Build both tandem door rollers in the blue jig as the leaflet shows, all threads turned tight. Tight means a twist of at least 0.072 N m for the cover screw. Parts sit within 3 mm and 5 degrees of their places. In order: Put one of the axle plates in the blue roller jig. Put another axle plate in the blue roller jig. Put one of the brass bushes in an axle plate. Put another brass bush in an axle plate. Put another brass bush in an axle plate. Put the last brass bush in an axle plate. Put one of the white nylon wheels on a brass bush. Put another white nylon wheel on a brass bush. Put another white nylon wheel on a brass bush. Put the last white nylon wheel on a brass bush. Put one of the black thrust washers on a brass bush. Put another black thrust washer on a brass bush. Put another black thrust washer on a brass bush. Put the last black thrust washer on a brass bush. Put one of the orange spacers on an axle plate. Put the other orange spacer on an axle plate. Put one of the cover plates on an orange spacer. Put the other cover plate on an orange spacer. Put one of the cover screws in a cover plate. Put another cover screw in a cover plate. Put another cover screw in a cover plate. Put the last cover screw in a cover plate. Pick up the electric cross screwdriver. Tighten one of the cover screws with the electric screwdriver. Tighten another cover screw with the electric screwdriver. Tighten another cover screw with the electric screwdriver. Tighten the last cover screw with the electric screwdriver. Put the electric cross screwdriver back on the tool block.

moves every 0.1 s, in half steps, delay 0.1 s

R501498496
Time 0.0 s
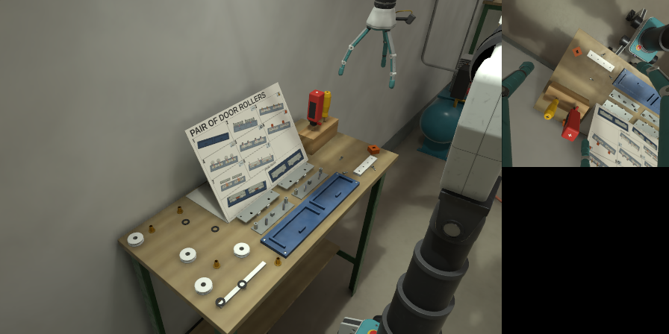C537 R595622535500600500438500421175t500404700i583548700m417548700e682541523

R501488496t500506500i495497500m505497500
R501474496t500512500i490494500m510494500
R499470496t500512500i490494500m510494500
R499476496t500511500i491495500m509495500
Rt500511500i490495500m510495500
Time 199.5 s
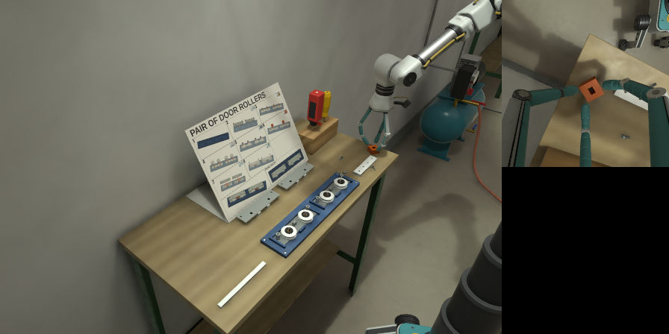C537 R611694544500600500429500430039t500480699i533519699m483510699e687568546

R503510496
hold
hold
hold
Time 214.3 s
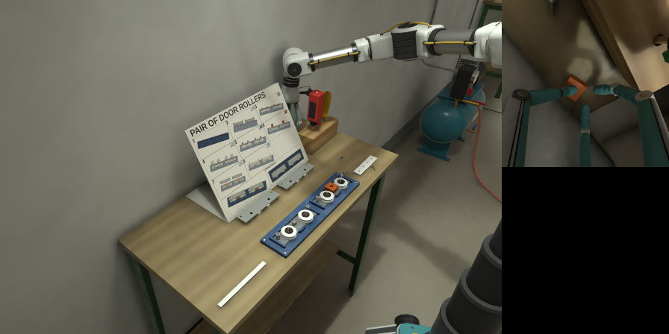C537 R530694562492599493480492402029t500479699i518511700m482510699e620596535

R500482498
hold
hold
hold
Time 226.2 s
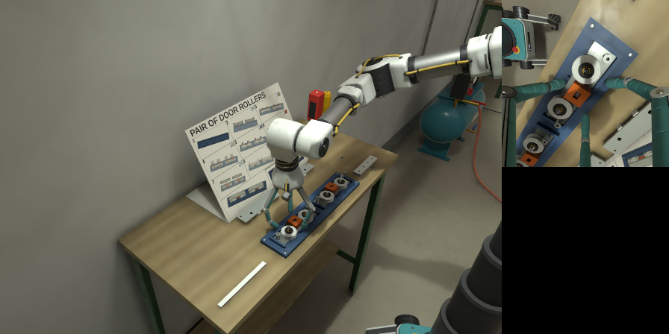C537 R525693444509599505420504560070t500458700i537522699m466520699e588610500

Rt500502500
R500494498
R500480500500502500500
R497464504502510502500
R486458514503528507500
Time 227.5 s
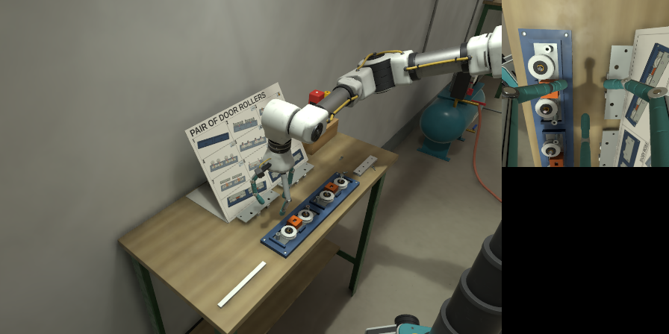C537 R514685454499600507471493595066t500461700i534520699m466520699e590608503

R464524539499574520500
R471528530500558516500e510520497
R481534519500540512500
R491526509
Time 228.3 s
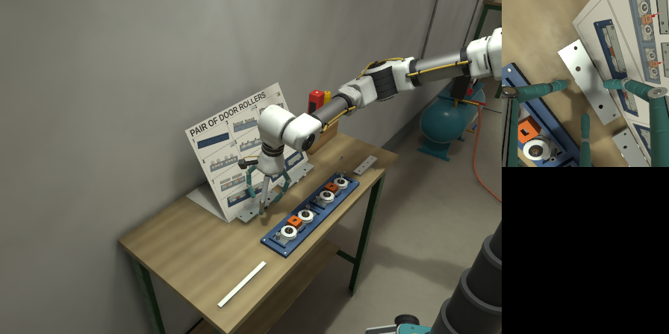C537 R507692462490599510520493598066t500461700i534520699m466520699e592614503

hold
R498508502
R495516505
R495524505
R496522501
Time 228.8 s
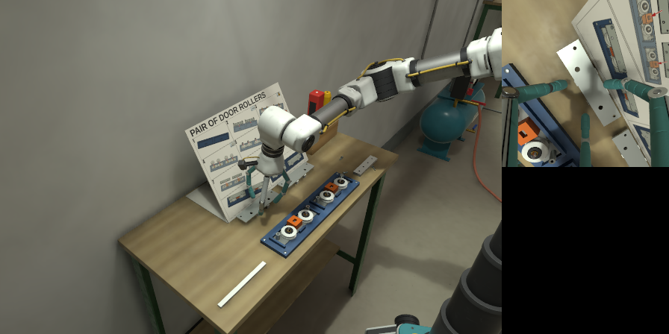C537 R506693463490599510520493598066t500461700i534520699m466520699e592614503

R498516500
R500510498
R503504496
R507502495
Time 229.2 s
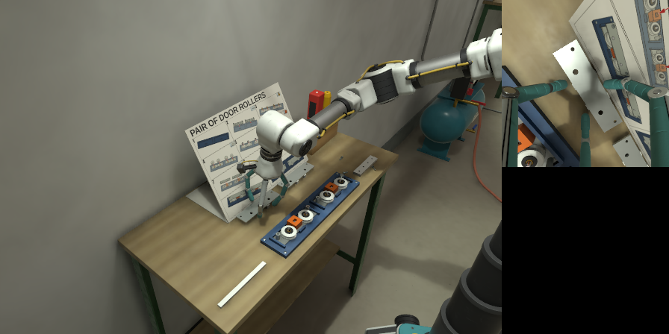C537 R505696463490599510520493598066t500461700i534520699m466520699e592615502

R514500490
R521498483
R525498477
R525498477
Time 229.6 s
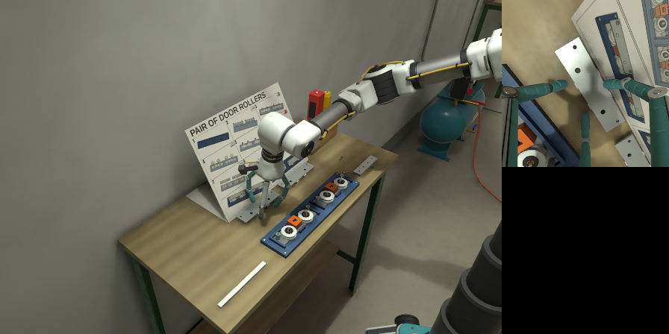C537 R507697462489599510520493598066t500461700i535520699m466520699e593616502

R519498482
R510496489
R503492494i498498500
R500490498i497498500
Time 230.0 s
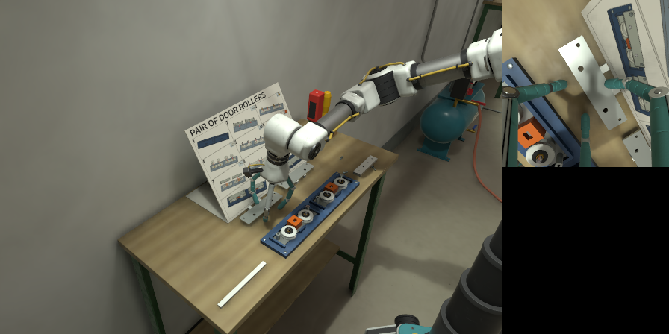C537 R510697460489599510520492598067t500461700i536521699m466520699e594617502

R498488500
hold
R500494500i500501500
Ri501501500
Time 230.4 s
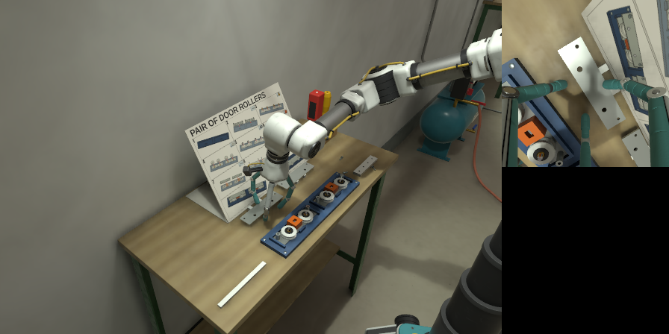C537 R509696460489599510520493598065t500461700i533519700m466520699e594617502

hold
hold
R493494505493500491500
R486492512486500484500
R482496514482500481500
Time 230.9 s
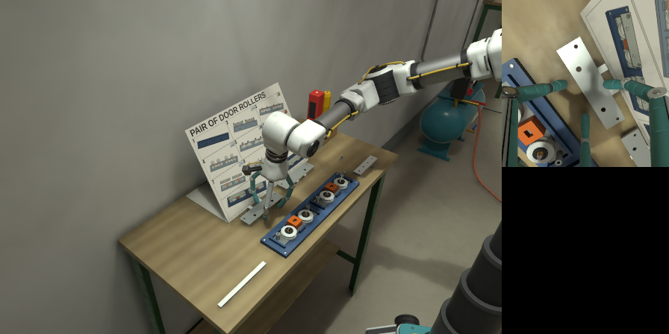C537 R509695460491599508520494598066t500461700i534520700m466520699e594616502

R486504510484498484500e480484487
R493510507
R497510504
hold
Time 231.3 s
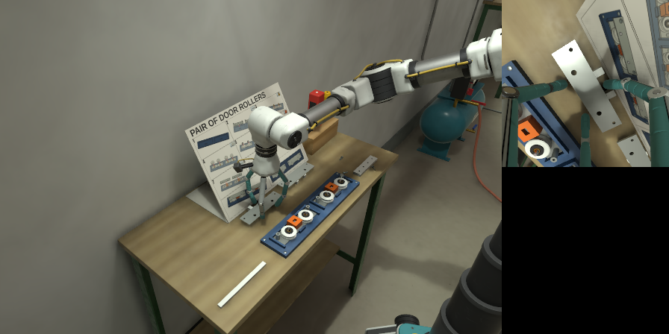C537 R507696462500600501519500598066t500461700i534520700m466520699e591614500

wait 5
R500500498
hold
hold
hold
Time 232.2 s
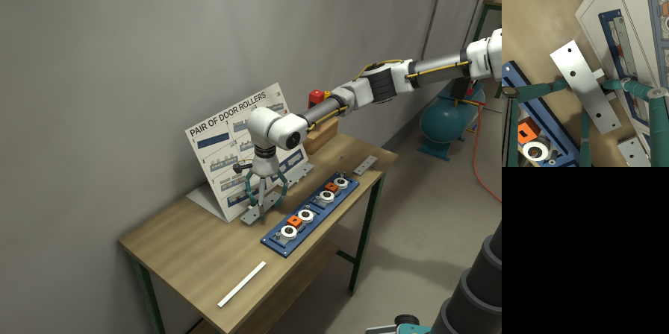C537 R507697462500600500519500598065t500461700i533520699m466520699e590614500

Rt500505500i496497500m504498500
hold
R502498498t500505500i496497500m504498500
Rt500505500i496498500m504498500
Rt500505500i495498500m504498500
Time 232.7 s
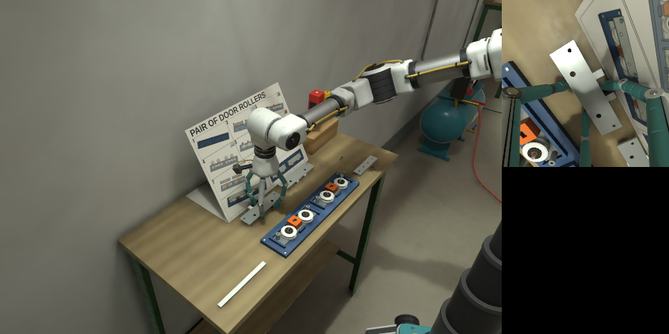C537 R507698462500600500519500598057t500465700i530517700m469518699e590614500

Rt500499500i499500500m504498500
Rt500498500m504498500
Rm505498500
Rm505498500
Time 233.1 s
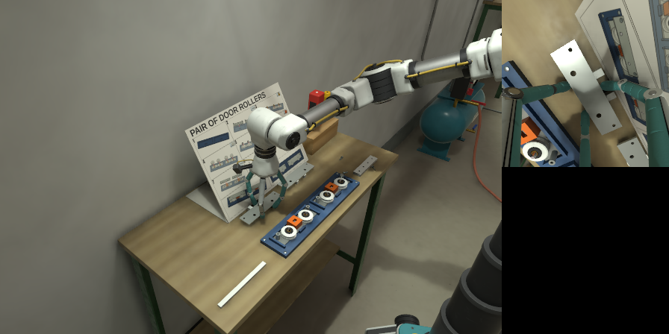C537 R507697462500600500519500598054t500466700i530517700m472516700e591614500

Ri499500500m505498500
Rt500504499i495497499m505498499
Rt500509498i489494497m509495497
Rt500511497i485492496m512494496
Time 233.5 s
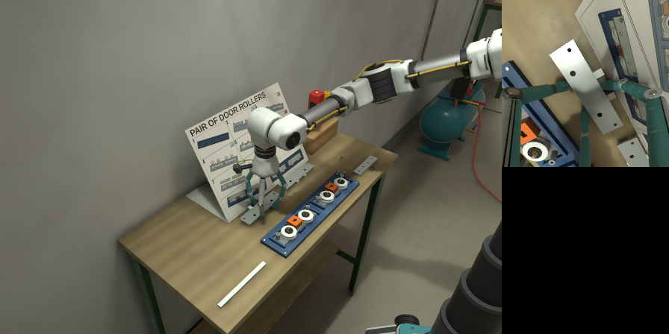C537 R507697462500600500519500598052t500467700i530517700m475514700e590614500

Rt500508498
hold
Ri487492497m509500499
Rm509501499
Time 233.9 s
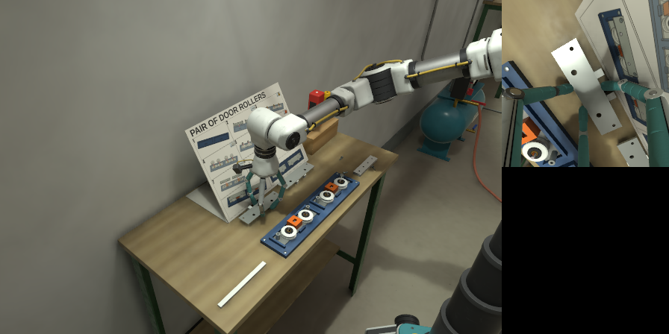C537 R507698462500600500519500598044t500472698i529517700m478508698e591614500

Ri487491497
Rm509502498
hold
hold
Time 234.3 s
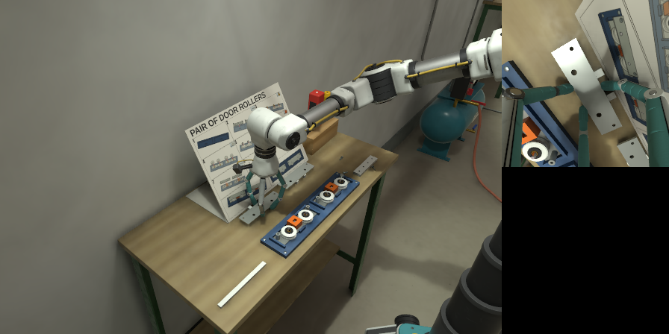C537 R507698462500600500519500598044t500473698i530517700m478509698e591614500

R507480493
R514460486
R535444469
R558438450
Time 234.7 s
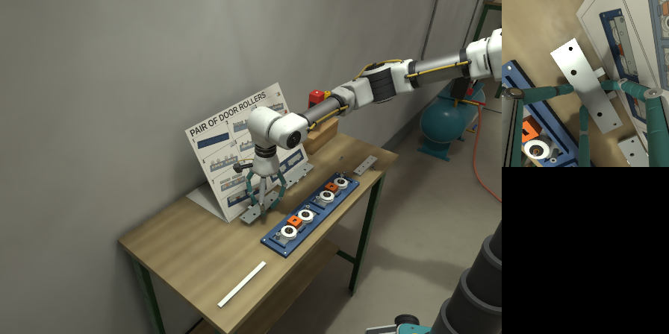C537 R508696461500600500519500598044t500473698i530517700m479509698e591614501

R579444431i485493496m508498498e520500527
R591454418e519506521
R593470414e518512513
R591488418i487491497m509500498e517520507
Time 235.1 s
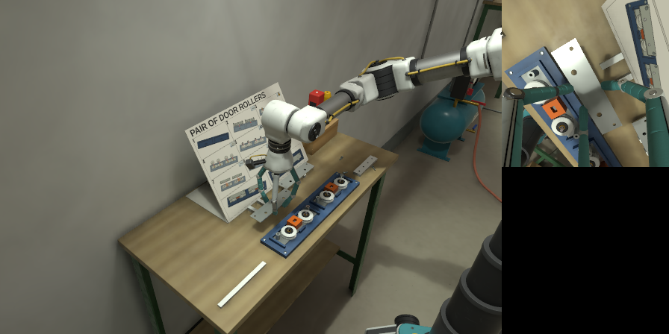C537 R517687452499600500519500598044t500473698i530517700m478508698e594614505

R572506436m509501498
R551516457
R528514476
hold
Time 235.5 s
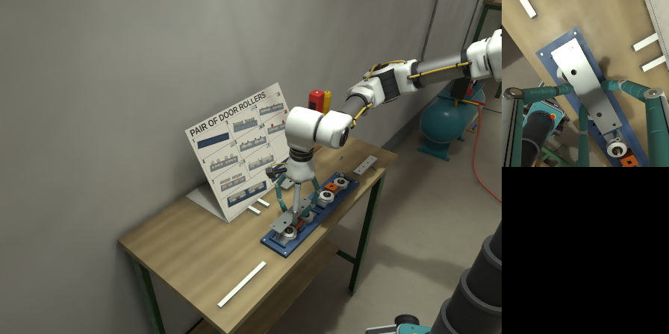C537 R529687442499600500519500598043t500473698i530517700m479508698e596617505

hold
R503500496
hold
hold
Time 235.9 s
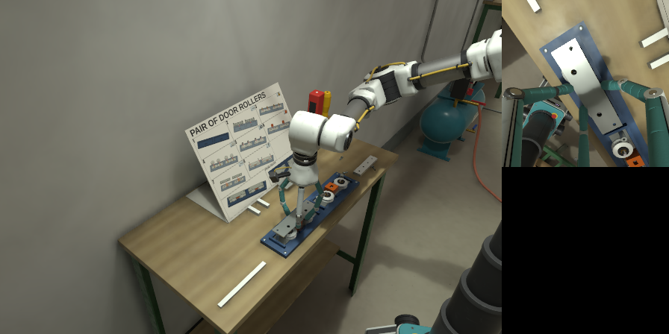C537 R531689441500600500519500598043t500473698i530517700m479508698e596618505

R502500498502500500500
R504502499504498501500
R504504499
R504504499i486491496m509502498
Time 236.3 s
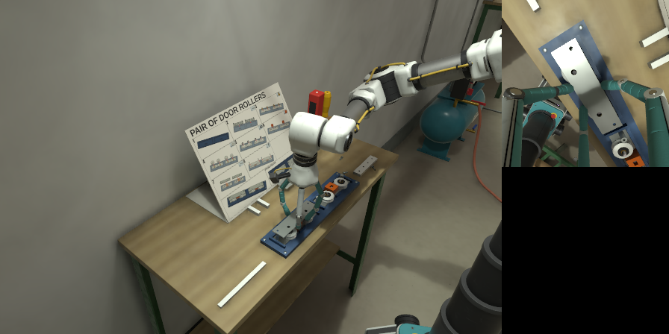C537 R531689441500600501519499598043t500473698i530517700m479508698e596618505

R502506498
R502506498
Ri485493496m507499498
hold
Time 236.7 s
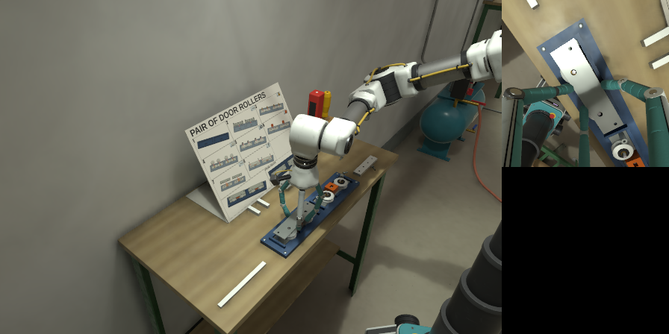C537 R531690441500600502518498598044t500473698i531516700m480509698e596619504

hold
Ri486492497
hold
Rm508500498
hold
R502500498m508501498
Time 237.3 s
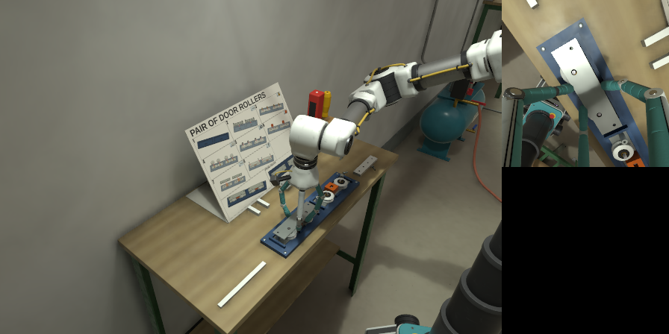C537 R531691441500600502518498598043t500473698i530517700m479508698e596619504

R502502498i487491497
R502504498
R502504498
Ri486492497
hold
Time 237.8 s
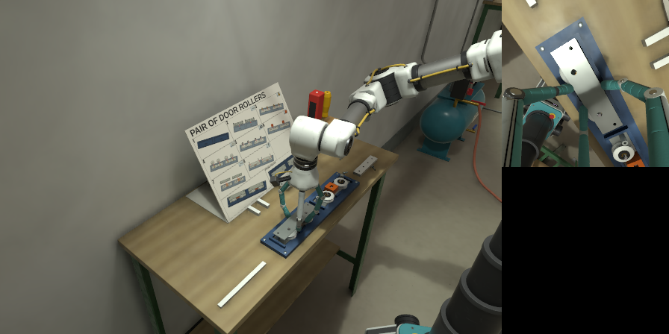C537 R531692441500600502518498598043t500473698i531516700m479508698e597619504

hold
hold
R503500496t500503500i489494498m506501499
Rt500501500i496498500m502500500
Rt500499500i501500500m499500500
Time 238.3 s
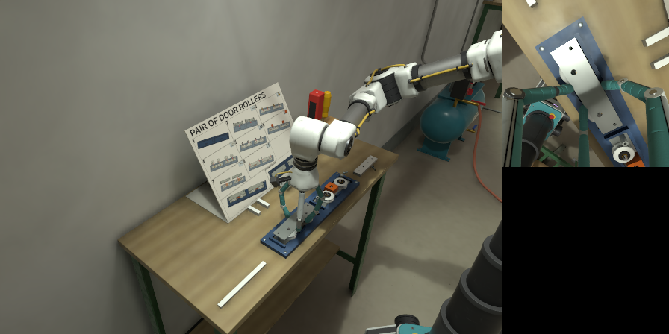C537 R531692441500600502518498598043t500473698i531517700m479508698e597619504

Rt500498500i501500500m499501500
R500498498t500498500i501501500m498501500
Rt500497500i501501500m498502500
Rt500494500i504503499m493505500
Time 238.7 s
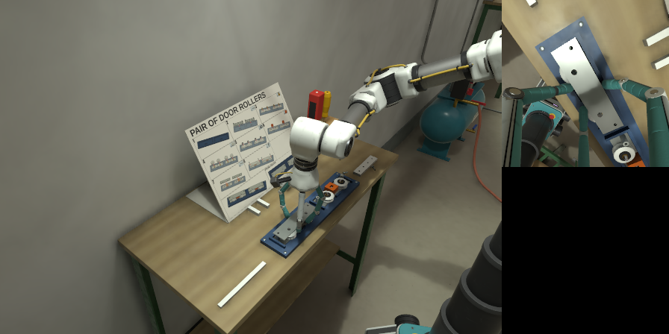C537 R531692441500600502518498598047t500471698i533518700m478509698e597619504

Rt500491501i505503500m490508501
Ri502502499m491508501
Rt500494501i499500500
Rt500498501i498499500m498503501
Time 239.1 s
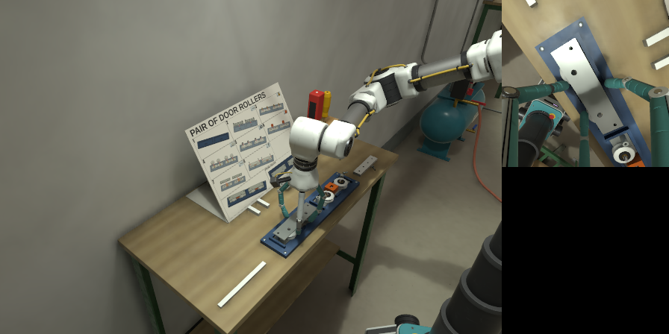C537 R531692441500600502518498598064t500462699i537521700m468517699e597619504

hold
R502494498
R503478505502500502500m500501500
R506462517
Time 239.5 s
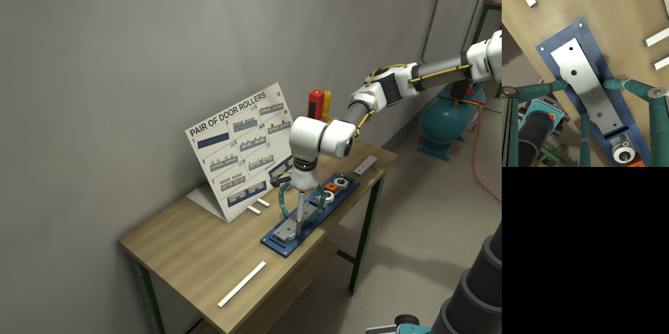C537 R531692441500600502518498598066t500460700i535520700m466519700e597619504

R509458552501500504500
R515466589503500505500e543472569
R519474620505502505500e560468586
R523480637505502507500e570466589
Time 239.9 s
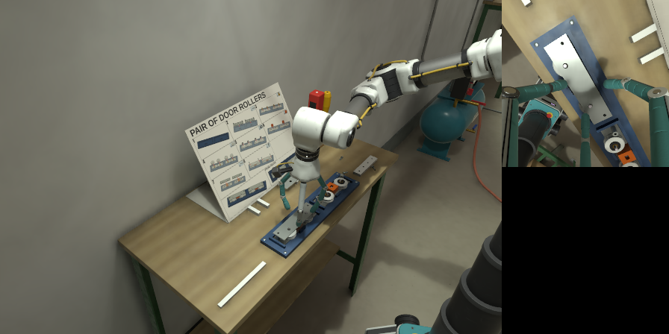C537 R532687447498600503518498598066t500460700i535520700m466520699e599617509

R524486641505502507500e578468588
R524492643505500507500e583470583
R524502643505500507500e584470575
R524510643505500507500e585472567
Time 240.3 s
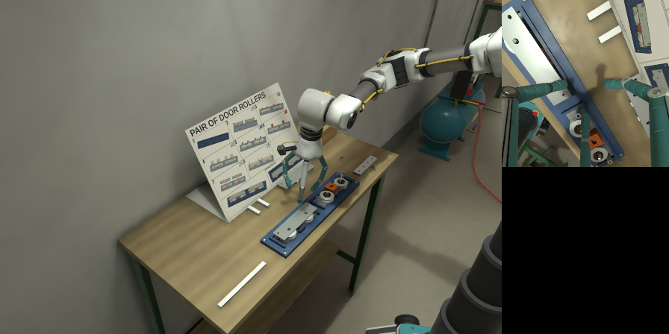C537 R535685469494600505519496598066t500460700i535520700m466520699e611612523

R524518639507502507500e582472560
R522522628
R516528599505502505500
R511532564
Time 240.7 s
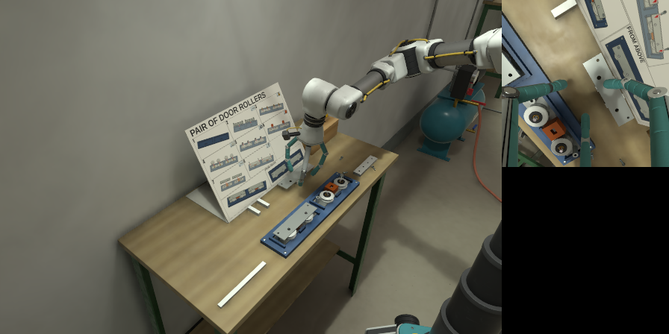C537 R538687491491599508520494598066t500460700i535520700m466520699e623608532

R508526531
R504516513
hold
hold
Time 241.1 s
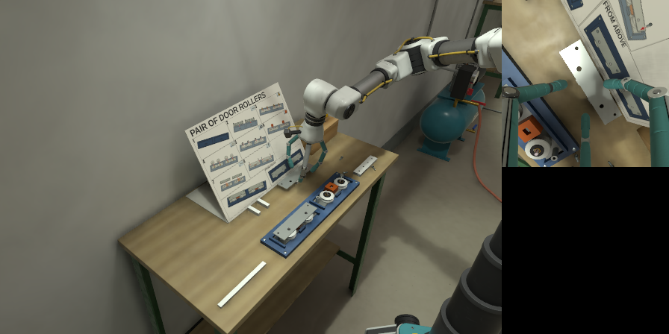C537 R540692499490599509520493598066t500460700i535520700m466520699e628608535

hold
hold
R498508502
R495516503
R495524505
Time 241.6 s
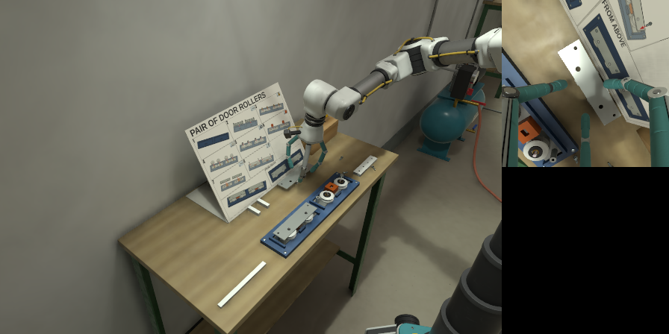C537 R539692500490599509520493598066t500460700i535520700m466520699e628608534

R498522502
R500518500
R502510498
R503504496
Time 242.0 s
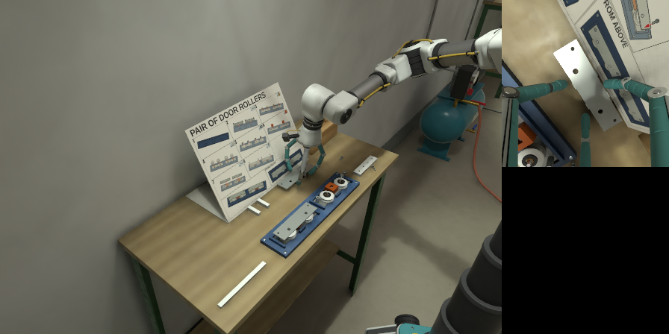C537 R539696501490599509520493598066t500460700i535520700m466520699e627609534

R505500495
R512498490
R521498483
R525498477
